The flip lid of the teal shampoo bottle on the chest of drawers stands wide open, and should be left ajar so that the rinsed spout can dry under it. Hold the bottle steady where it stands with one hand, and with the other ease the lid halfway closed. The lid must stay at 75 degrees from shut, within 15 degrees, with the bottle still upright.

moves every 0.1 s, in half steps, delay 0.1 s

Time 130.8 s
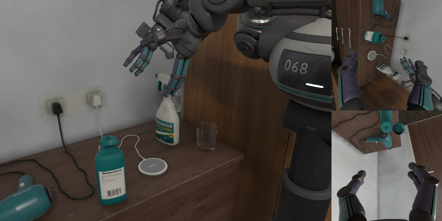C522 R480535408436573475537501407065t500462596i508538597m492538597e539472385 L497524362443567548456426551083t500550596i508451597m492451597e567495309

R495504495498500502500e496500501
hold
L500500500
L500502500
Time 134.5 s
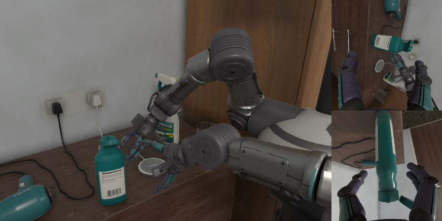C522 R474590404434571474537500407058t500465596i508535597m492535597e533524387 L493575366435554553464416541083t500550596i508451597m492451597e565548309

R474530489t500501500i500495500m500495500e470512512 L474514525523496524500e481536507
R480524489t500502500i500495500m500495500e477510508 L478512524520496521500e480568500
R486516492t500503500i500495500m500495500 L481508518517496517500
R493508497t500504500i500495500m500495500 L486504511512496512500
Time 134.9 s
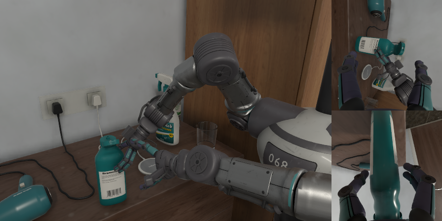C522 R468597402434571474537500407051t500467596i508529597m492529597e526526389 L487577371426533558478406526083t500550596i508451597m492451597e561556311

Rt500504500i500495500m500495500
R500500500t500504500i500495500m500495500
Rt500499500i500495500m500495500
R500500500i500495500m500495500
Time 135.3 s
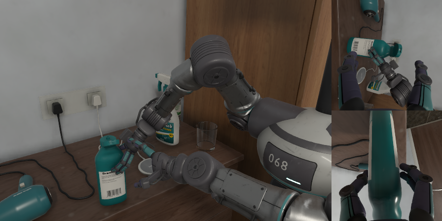C522 R467598401434571474537500407042t500470596i508524597m492524597e525527389 L485578373423526559483404520083t500550596i508451597m492451597e560563311

Rt500501500i500500501m500500501 Lt500495502i500503501m500503501
Rt500507500i500499500m500499500 Lt500475507i500513505m500513505
Lt500453505i500528507m500528507
Ri500496499m500496499 Lt500438493i500536505m500536505
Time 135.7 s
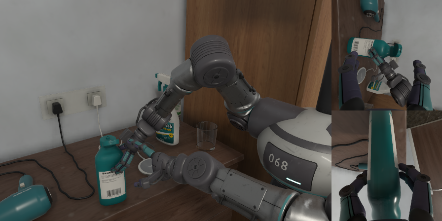C522 R467598401434571474537500407041t500470596i508522597m492522597e525527389 L485578373423526558483404520079t500544599i508454598m492454598e560563311

Ri500495499m500495499 Lt500445484i500533502m500533502
hold
hold
hold
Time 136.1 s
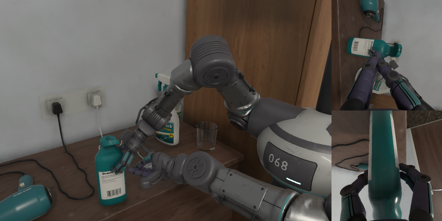C522 R467598401434571474537500407040t500471596i508522597m492522597e525527389 L485578373423526558483404520000t500486595i508485604m492485604e560563311

Li500508499m500508499
Rt500510498i500492498m500491498 L493500505505500503500t500489492
Rt500515497i500488497m500487497 L486498513508498509500t500490493i500509499m500509499
Rt500515497 L479498518512498512500t500489492
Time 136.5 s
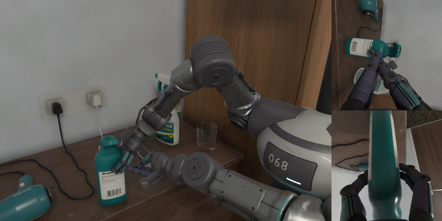C522 R467598401434571474537500407039t500472596i508522597m492522597e525527389 L484578373423523559484403518000t500486595i508485604m492485604e560564312

Rt500515497i500488497m500487497 L472498523515496516500t500490493
L468498526515496518500t500489493
L468498526517496517500t500489491i500508499m500508499
L473496529517496517500
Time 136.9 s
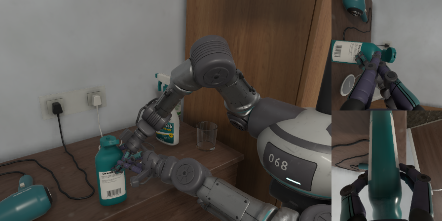C522 R467598401434571474537500407038t500472596i508521596m492522597e525527389 L478577378419508559495400507000t500486595i508486604m492486604e557576318

L477496531515496516500t500490492
L482496526512496512500t500489491
L489496520510498508500t500488490
L493490516505498505500
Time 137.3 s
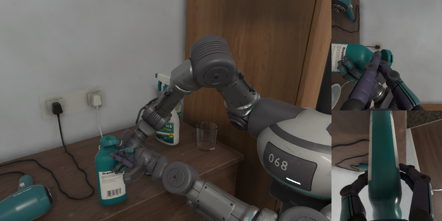C522 R467598401434571474537500407038t500472596i508521596m492522597e525527389 L473576384418494556505400497000t500486595i508486604m492486604e555585328

L494482513i500507499m500507499
L496480511
L496480509
L496480511t500488490
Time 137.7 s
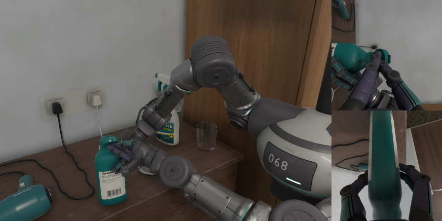C522 R467598401434571474537500407038t500472596i508521596m492522597e525527389 L472573387417492556507400495000t500486595i508486604m492486604e554585332

L496482513
L494486513
L494488513t500487489
L496490513t500488489
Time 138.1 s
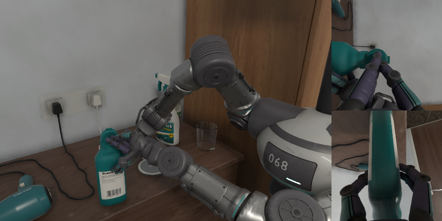C522 R467598401434571474537500407038t500472596i508521596m492522597e525527389 L471569389418492556507400495000t500487595i508486604m492486604e552582335

L496494513t500488490
Lt500488489
Lt500489490i500506499m500506499
Lt500488489
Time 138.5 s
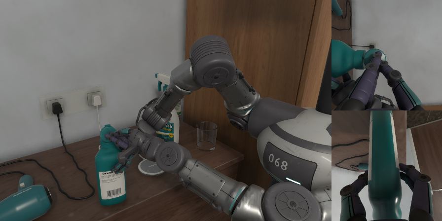C522 R467598401434571474537500407038t500472596i508521596m492522597e525527389 L470568391417492556507400495000t500487594i508487604m492487604e551580337

Lt500487488
Rt500512498i500491498m500490498 L502500500
R502498500t500504500i500497500m500497500 L509500494
R504496501t500499500i500501500m500501500 L516500489t500487489
R507492503 L527502481t500488490
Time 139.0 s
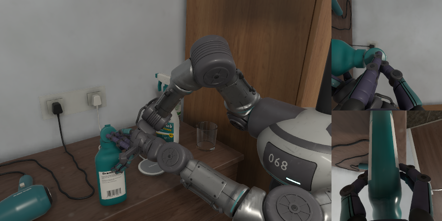C522 R467598401434571474537500407039t500472596i508522597m492522597e525527389 L471568391418492556507400495000t500487594i508487604m492487604e552581336

R509488503502500498500t500499500i500501500m500501500 L536502475t500489491
R513484506501500496500i500501500m500501500 L542504472
R520478509503500493500t500497500i500503500m500503500 L542504472t500487489
R528468511504500491500t500494500i500509500m500508500 L542504472
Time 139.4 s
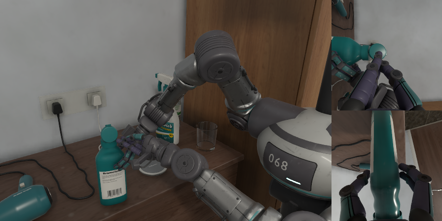C522 R470595402436573475537500407042t500470596i508523597m492524597e527525390 L479569385417492556507400495000t500487594i508488604m492487604e555587328

R537460514504500489500t500491500i500512500m500512500 L542504472
R542456517504500487500t500490500i500513500m500513500 L538502475t500488490
R539456515506500487500t500489500i500513500m500513500 L533502478
R533462512506500489500t500490500i500513500m500512500 L527502483t500490492
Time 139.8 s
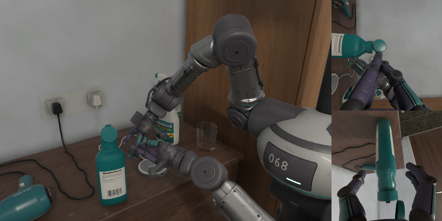C522 R477587405442578477537500407064t500460596i508536597m492536597e537517395 L487570380417492556507400495000t500487594i508488604m492488604e560591320

R526472510504500491500i500511500m500511500 L520502486t500489491
R515486505t500495500i500507500 L511500492i500504500
R505496503 L504500497t500487489m500504500
Ri500501500 Lt500488490
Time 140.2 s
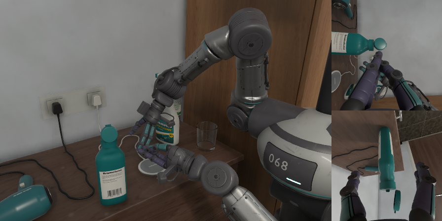C522 R482582407446582479536500407083t500451596i508549597m492549597e545514397 L491570377417492556507400495000t500487594i508487604m492488604e563593316

Lt500488490
hold
Lt500491492
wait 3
Lt500491492
Lt500491491i500504499m500504499
Lt500491492
Lt500491491i500503500m500503500
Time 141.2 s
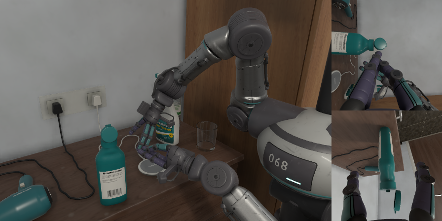C522 R482582407446582479537500407083t500450596i508549597m492549597e545514397 L491570377417492556507400495000t500486593i508487604m492487604e563593316

Lt500490490i500501500m500501500
Lt500492492
Lt500491492i500501500m500501500
Lt500491492
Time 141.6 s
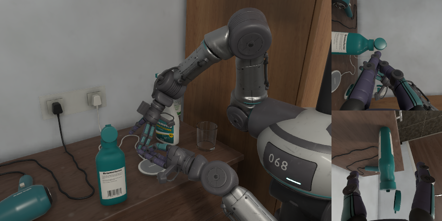C522 R482582407446582479537500407083t500450596i508549597m492549597e545514397 L491570377417492556507400495000t500486592i508486604m492486604e563593316

Lt500492492i500501500m500501500
Lt500492493i500502500m500502500
Li500503500m500503500
hold
Lm500503500
Lt500492493i500503500
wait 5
Lt500493494
Lt500492493
Lt500493494
Lt500492493
hold
hold
hold
Lt500490492i500502499
Lt500493494m500502499
Lt500492493i500501499m500502499
Lm500502499
Lt500493494i500501500m500502499
Lt500492494i500503499m500502499
Lt500493494i500502500m500502499
Lt500494495m500502498
Lt500493494i500501500
Lt500492493m500502498
Lt500494495m500505498
Lt500494495m500503499
hold
Lt500495495
Lt500494495
Lt500495496
Lt500495495
Li500502499
Lt500496496
Lt500494495m500502500
hold
Lt500495496
hold
hold
Lt500493494
Lt500496496
hold
Lt500494494
Lt500494495
Lt500496496
Lt500495495
hold
Lt500493493i500502500
Lt500495496
Lt500495495
Lt500496496
Lt500495495
Lt500496496
Lt500494495
hold
Lt500495496
Lt500496496
Lt500495495
hold
hold
Lt500496496
hold
Lt500495496
Lt500494495m500502500
hold
Lt500495496
Lt500494495
Lt500495495
Lt500496496
Lt500495495
Lt500493494
Lt500495496
Lt500495495
Lt500495495
hold
hold
Lt500494494
Lt500496496
hold
Lt500495495
Lt500495496
hold
Lt500496496
Lt500495496m500502499
Lt500496496
Lt500495495
Lt500496497
Lt500496497
Lt500495496
hold
hold
hold
Lt500494494
Lt500496496
Lm500502500
Lt500496496
Lt500496497
Lt500495496
Lt500496496
hold
hold
Lt500495496
Lt500496497
hold
Lt500495496
Lt500494494
Lt500496496
Lt500496496
hold
Lt500494494
Lt500496496
hold
hold
Lt500496497
Lt500496496
hold
hold
Lt500494495
Lt500496497
hold
Lt500495496
Lt500496497
hold
Lt500496496
hold
Lt500497497
hold
Lt500496496
Lt500497497
Lt500496496
Lt500497497
Lt500496497
Lt500496496
Lt500495496
done
